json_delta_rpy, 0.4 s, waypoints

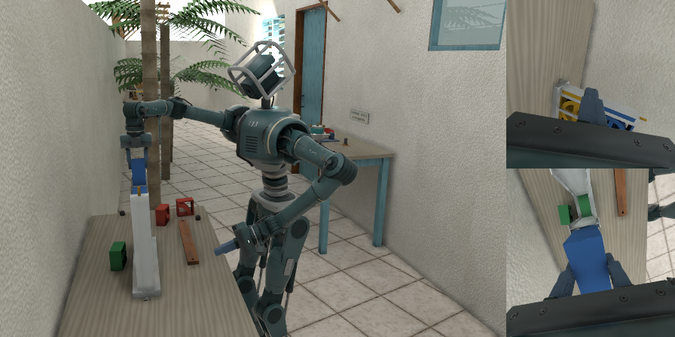R 565 -28 453, 0 1 -100, -98 21 1, 48. L 403 345 225, 91 -24 -34, 33 -10 94, 0. Base. Camera 880 1500 865, -45 -85 -27, -89 47 0

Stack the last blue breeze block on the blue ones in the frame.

{"right": {"position": {"x": -0.3, "y": -0.1, "z": -45.4}, "rotation": {"roll": 0.0, "pitch": -0.1, "yaw": -0.1}, "grip": 0.34}, "left": {"position": {"x": -0.4, "y": 0.1, "z": 0.0}}, "base": {"forward": -0.1, "left": -0.2, "turn_left": 0.0}}
